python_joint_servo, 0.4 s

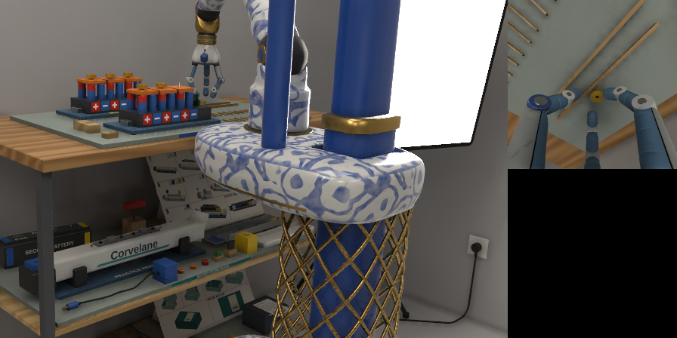R joints 25 47 -1 71 1 62 -39, 578 -249 913, 0 -1 -100, 97 23 0, 38, tips 0 -27 147, 24 13 146, -23 13 147. Torso joints 519. Base. Camera -907 1133 1186, 65 -72 -24, -73 -68 5
arm.servo_j([0.431, 0.819, -0.025, 1.233, 0.014, 1.088, -0.689])
arm.gripper.move(0.038)
arm.move_thumb(0.000, -0.027, 0.147)
arm.move_index(0.024, 0.013, 0.146)
arm.move_middle(-0.023, 0.013, 0.147)
torso.move(0.519)
base.move(0.000, 0.000, 0.000)

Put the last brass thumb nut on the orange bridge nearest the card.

arm.servo_j([0.431, 0.847, -0.024, 1.254, 0.015, 1.037, -0.688])
arm.gripper.move(0.035)
arm.move_thumb(0.000, -0.024, 0.147)
arm.move_index(0.022, 0.012, 0.146)
arm.move_middle(-0.020, 0.012, 0.147)
